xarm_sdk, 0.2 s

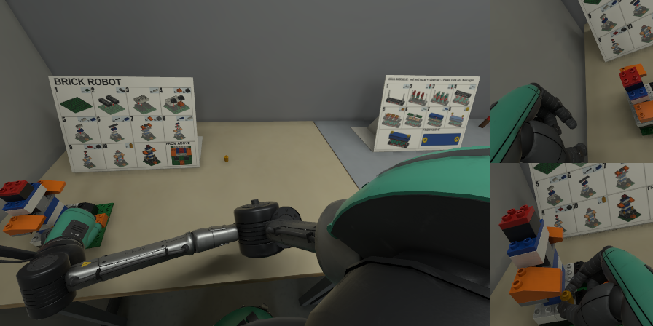R 500 178 67, 54 58 -62, 75 -66 3, 2, tips 15 36 124, 16 61 125, 6 45 63, -10 42 56, -22 42 50. L 491 309 244, -1 -1 -100, -100 9 1, 11, tips 15 -28 124, 15 -66 125, 6 -43 74, -10 -40 66, -21 -39 60. Base. Head -34 40. Camera 107 -48 491, 58 -43 -69, -56 -82 5
right.set_servo_cartesian([500.5, 178.1, 67.4, 177.1, -51.9, 50.7])
right.set_gripper_position(20)
right.move_thumb(15.4, 35.7, 124.2)
right.move_index(15.5, 60.6, 124.9)
right.move_middle(6.4, 45.3, 62.9)
right.move_ring(-9.8, 42.4, 55.8)
right.move_little(-22.2, 42.0, 50.5)
left.set_servo_cartesian([490.6, 308.7, 244.3, 179.6, -0.7, -95.4])
left.set_gripper_position(97)
left.move_thumb(15.4, -28.5, 124.3)
left.move_index(15.4, -65.6, 125.4)
left.move_middle(6.2, -43.2, 73.8)
left.move_ring(-9.6, -39.8, 66.3)
left.move_little(-21.3, -38.8, 59.8)
base.move(0.0, 0.0, 0.0)
head.move(-34.4, 39.9)

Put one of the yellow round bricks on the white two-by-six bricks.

right.set_servo_cartesian([499.9, 177.4, 64.9, 177.1, -51.8, 50.7])
right.set_gripper_position(3)
right.move_thumb(17.1, 52.7, 118.2)
right.move_index(18.8, 44.2, 119.2)
right.move_middle(6.3, 44.8, 63.2)
right.move_ring(-9.9, 42.5, 55.7)
right.move_little(-21.9, 42.0, 50.4)
left.set_servo_cartesian([490.7, 308.5, 244.3, 179.6, -0.7, -95.4])
left.set_gripper_position(92)
left.move_thumb(15.3, -28.5, 124.3)
left.move_index(15.3, -65.6, 125.4)
left.move_middle(6.0, -43.2, 73.4)
left.move_ring(-9.6, -39.8, 66.4)
left.move_little(-20.9, -38.8, 59.2)
base.move(-0.1, 0.0, 0.0)
head.move(-34.3, 39.9)
